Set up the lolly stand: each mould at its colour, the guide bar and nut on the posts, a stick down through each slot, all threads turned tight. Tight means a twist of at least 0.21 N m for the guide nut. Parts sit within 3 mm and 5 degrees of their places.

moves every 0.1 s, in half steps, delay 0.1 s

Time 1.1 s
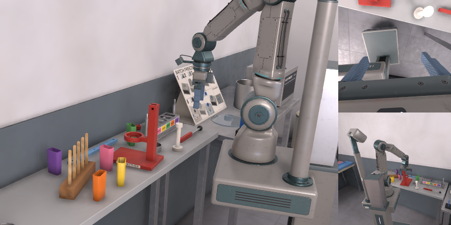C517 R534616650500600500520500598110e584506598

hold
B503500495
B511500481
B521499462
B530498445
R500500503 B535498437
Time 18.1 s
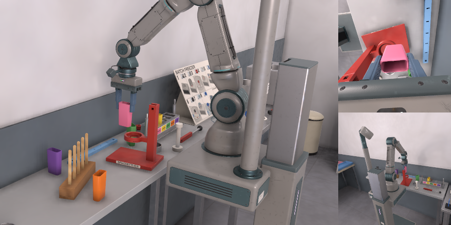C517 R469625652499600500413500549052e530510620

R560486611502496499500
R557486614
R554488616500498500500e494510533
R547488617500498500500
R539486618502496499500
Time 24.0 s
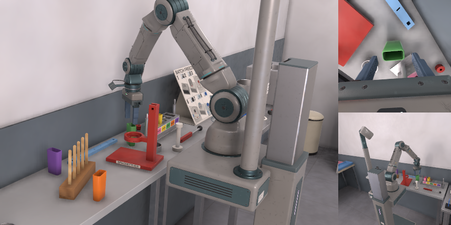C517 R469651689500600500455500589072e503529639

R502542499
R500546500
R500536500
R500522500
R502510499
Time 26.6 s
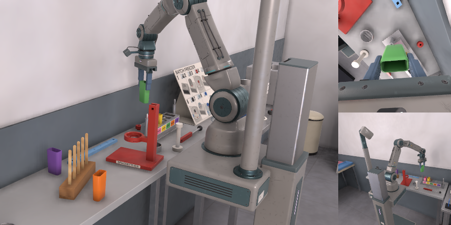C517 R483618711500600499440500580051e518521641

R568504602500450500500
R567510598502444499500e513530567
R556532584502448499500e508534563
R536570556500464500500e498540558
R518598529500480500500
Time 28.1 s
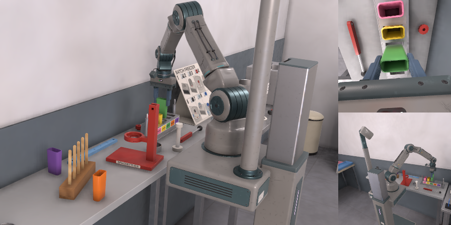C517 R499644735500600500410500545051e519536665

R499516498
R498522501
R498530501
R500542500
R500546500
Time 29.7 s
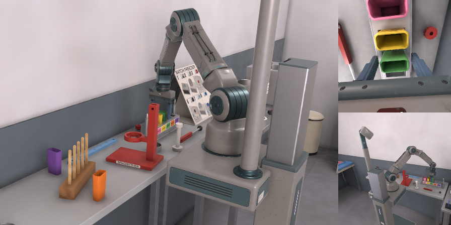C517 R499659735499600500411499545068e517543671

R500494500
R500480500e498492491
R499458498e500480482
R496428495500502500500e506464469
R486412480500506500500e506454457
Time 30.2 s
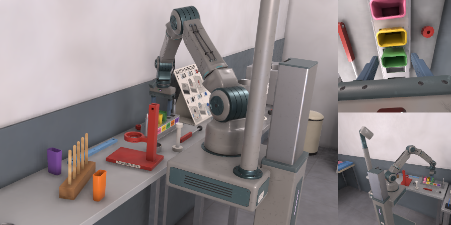C517 R499651735499600500411499545068e517538667

R465416451500518500500e496450439
R444440422498528501500e484454427
R430470405498534501500
R425492399498538501500
R424502397500540500500
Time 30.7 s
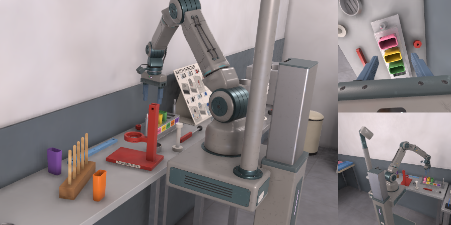C517 R486637717499600500422499563068e515529653

R424504394500540500500
R424506394498538501500
R424506397498538501500e467494434
R424504397498540501500e465498433
R422504396498540501500e468500433
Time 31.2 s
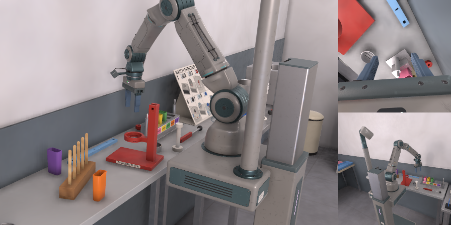C517 R467639690498600500450499586068e507525635

R424504394498538501500
R422504396498538501500
R422504396498540501500
R422504396498540501500
R425504396500538503500
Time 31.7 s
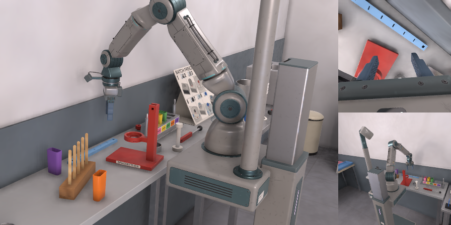C517 R444640659498600500487500599068e498526615

R425504396501538502500e470520429
R422502396498540501500e469526427
R422504396498540501500
R424504397500538503500
R425504396500538503500
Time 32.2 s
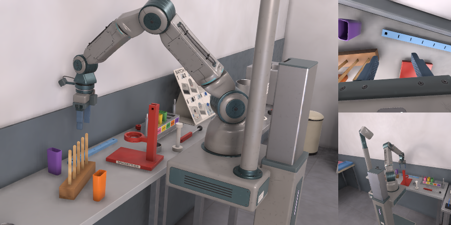C517 R427641634497600501519500598068e492531600

R424504394500538503500
R430512405500536500500
R448532427500528500500e469550453
R465544451498518501500e473546468
R484540477500510503500
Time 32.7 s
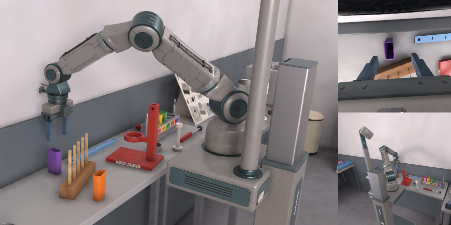C517 R410646610498600502547499588068e484543585

R493526495
R500512500
hold
R501500502
R501500502
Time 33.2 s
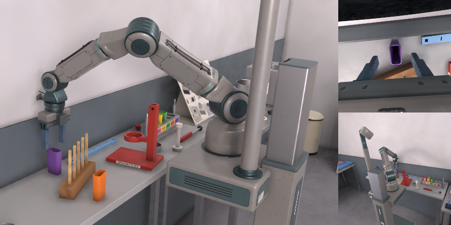C517 R408650608497600502550500587068e482547582

hold
R500500500500500500478
R503506500
R504516502
R506528501500502500500
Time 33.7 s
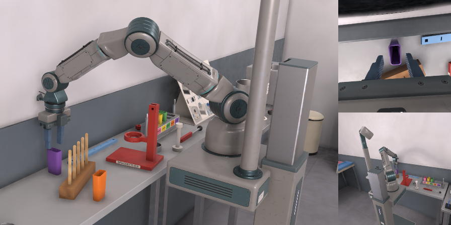C517 R409652609497600502550500587046e481548583

R503538500
R502534499
R500524500
R501512502
hold
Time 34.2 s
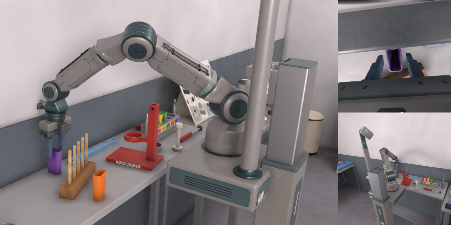C517 R409659609497600502551500586046e479551583

hold
hold
R500500500500500500477
hold
hold
hold
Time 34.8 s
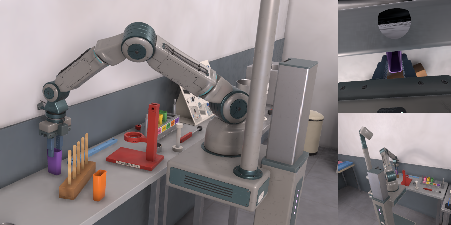C517 R409659609497600502551500586027e479551583

R500494500
R500480500
R504456505
R510428515
R520414538
R539426569499500498500
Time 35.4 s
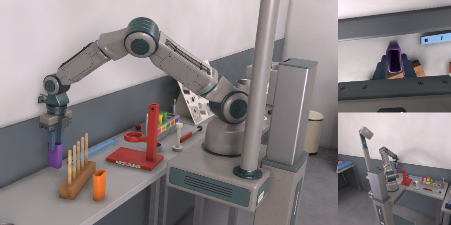C517 R410651610497600502551500586027e483546583

R554450598499498498500e529454541
R562470610
R563482611
R564486613
R565488614502498499500
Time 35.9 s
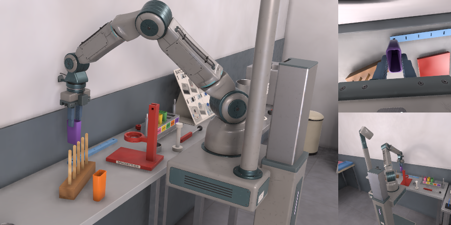C517 R425638637497600501550501587027e491533598

R564488613e513482554
R564488613500498500500e513486554
R564486613e513490557
R566486612500498500500
R567486610
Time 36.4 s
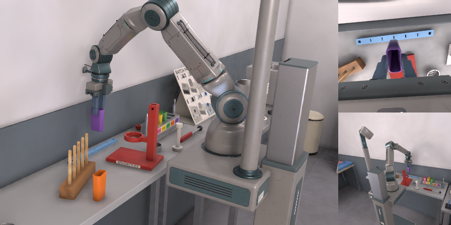C517 R442635667496600501548501588027e495529613

R567488610
R567486610502498499500
R569486609e510506559
R570486608e511508561
R573488608500498500500e512510565
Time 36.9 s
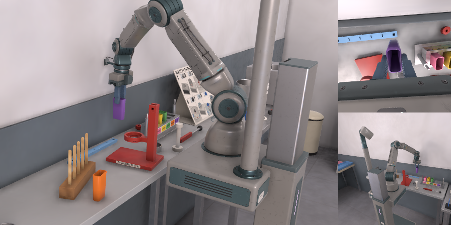C517 R457631693497600502547500588027e498529627

R575488607e516514567
R576488606e519516567
R578486602e522518568
R580486600500498500500e523520569
R583486598e526522569
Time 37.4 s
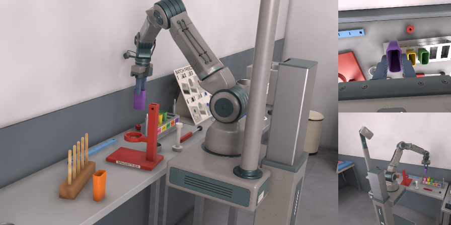C517 R479628724496600501546500589027e504534648

R587488597502498499500
R589488593
R589496587500498500500
R586516577
R571542561
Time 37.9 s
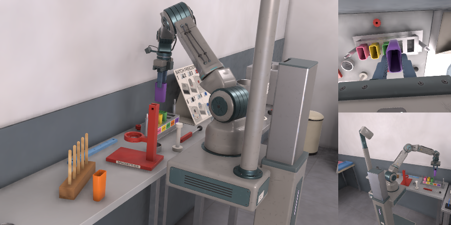C517 R500625747497600501544500590027e511539663

R541566534
R516572513e492534525
R504556502
R500532500
R500512500
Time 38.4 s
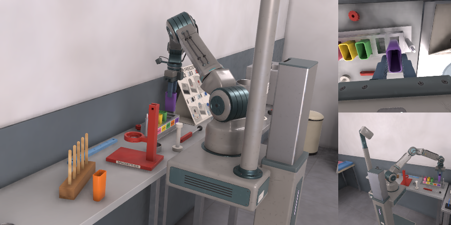C517 R510641756496600501544500590027e513549674

hold
hold
R500506500
R501514502503498500500
R501522502
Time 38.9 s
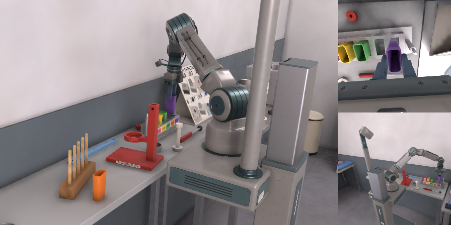C517 R510642756496600502544500590027e513549674

R500528500
R500538500
R500544500
R500542500
R500534500
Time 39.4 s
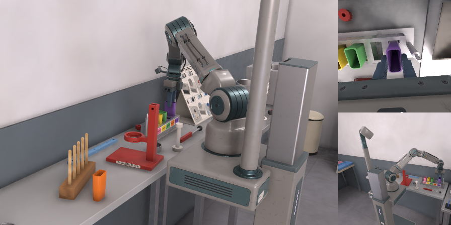C517 R510653756496600503543499590027e513553676

R500524500
R500516500
R500508500
hold
R500500500
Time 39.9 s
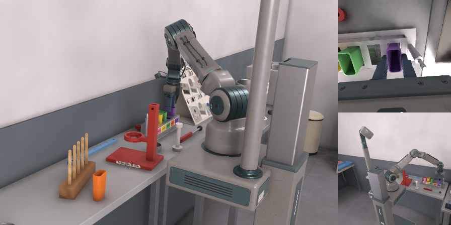C517 R510657756496600503544499590027e512555678

hold
R500500500500500500510
R500500500500500500508
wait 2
R500496500
R500486500
R500470497
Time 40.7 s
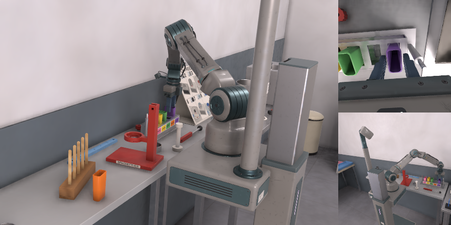C517 R510657756496600503544499590035e512555678

R496444485
R489428465
R477444428e484438436
R469474399500498500500e477436421
R463494383
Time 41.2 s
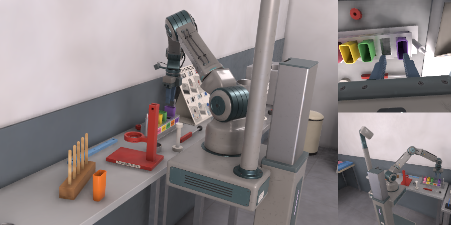C517 R508644748496600503544499590035e512544669

R464498380499498498500
R464498380
R464498380497496500500
R464500380e498458422
R464500380499496498500
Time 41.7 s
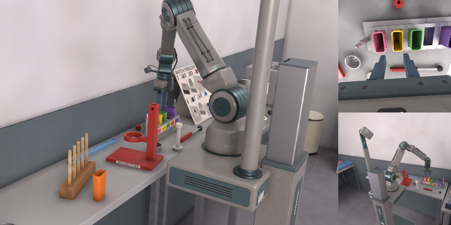C517 R498643717497600503541499591035e509529647

R462500381
R462498381499498498500
R463498383497498500500
R462500381
R462500381499498498500e513478430
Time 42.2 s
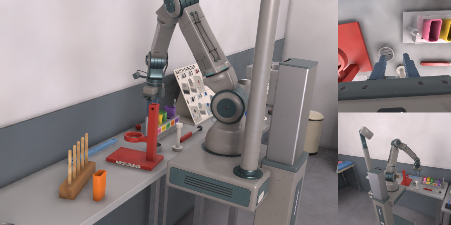C517 R489643685497600502539499592035e511520627

R464500380499496498500e513482430
R461498380e516484435
R462498381498498501500e517488439
R462500381498496501500
R464500380
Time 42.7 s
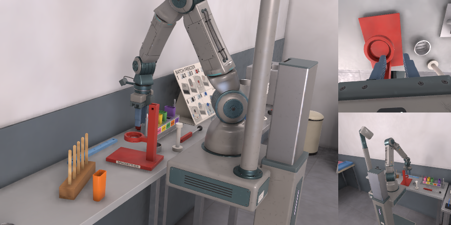C517 R478642650498600502537499593035e516515606

R462498381499498498500
R462498381499498498500
R461500380
R464500380497496500500
R464498380e504508445
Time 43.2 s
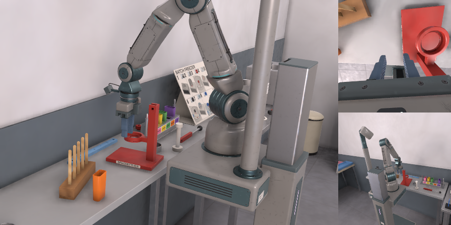C517 R470642621499600501535499594035e518514595

R464498380
R462500378500498500500
R464500380500496500500
R463500383
R466504389497496500500
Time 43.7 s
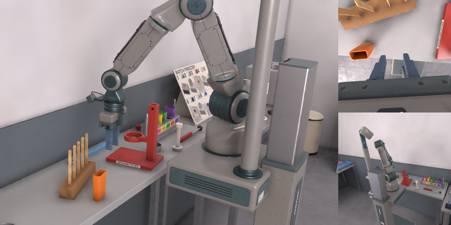C517 R459642586500600501532499595035e518519577

R472522409e481530448
R481540438
R489542468
R497530490
R500514500
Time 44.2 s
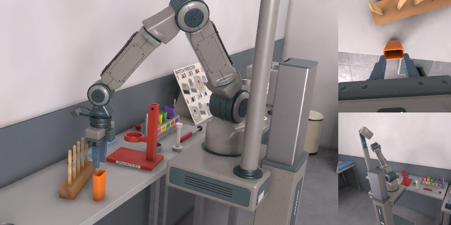C517 R454649569500600500531500595035e513526567

hold
hold
hold
R503510500500500500537
R504524499
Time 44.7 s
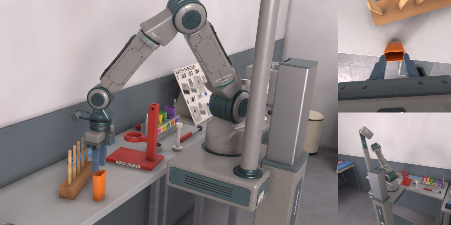C517 R454651569500600500531500595035e512526568

R504540499
R504546499500502500500
R503540500
R500526500
R500512500
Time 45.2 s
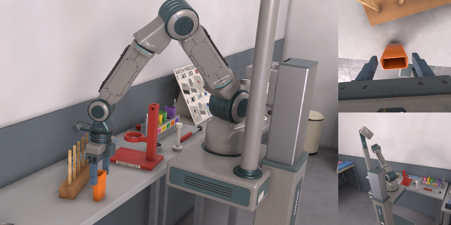C517 R455660568500600500532500595072e507530566

R500504500
hold
hold
R501500502500500500476
hold
hold
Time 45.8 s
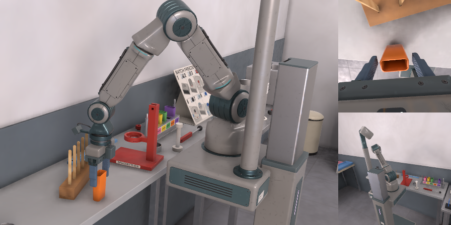C517 R455662568500600500532500595064e506531566

R500498500
R500496500
R500484500
R500468500
R502438506500498500500
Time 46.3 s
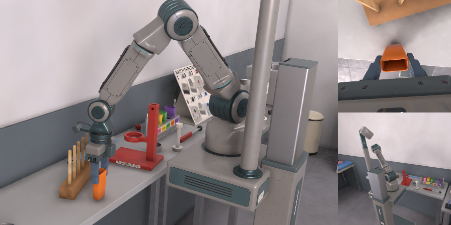C517 R455659568500600500532500595051e507530566

R504414517500496500500
R513402541500490500500
R520406566500486500500e560448557
R526426592502480499500
R532450608502476499500
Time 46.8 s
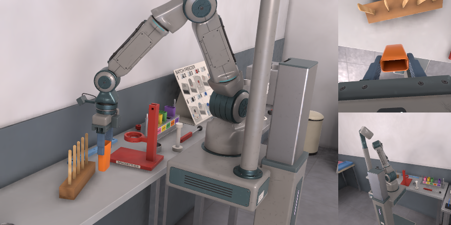C517 R458637579499600500523501597051e520518575

R532470618502474499500
R535480621500472500500
R535484621502472499500
R535484621502472499500
R534484620502472499500
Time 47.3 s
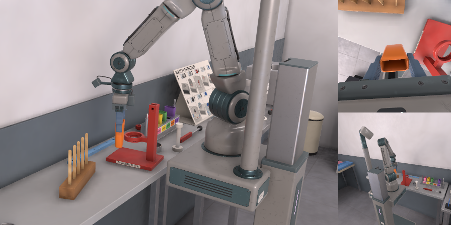C517 R467630610500600500499500600051e528511594

R535484621500472500500e512494537
R535482621500472500500
R535482619502472499500
R534482620502472499500
R535484621502472499500
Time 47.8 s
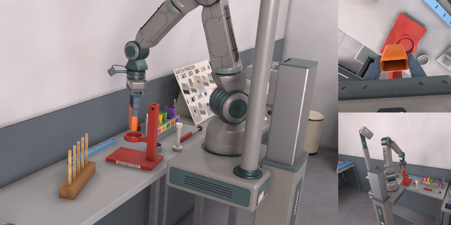C517 R476625645500600499471500596051e531509607

R535484621502472499500
R536482620502472499500
R534482620500472500500
R534482620500472500500e466514541
R534484620501472502500e464518545
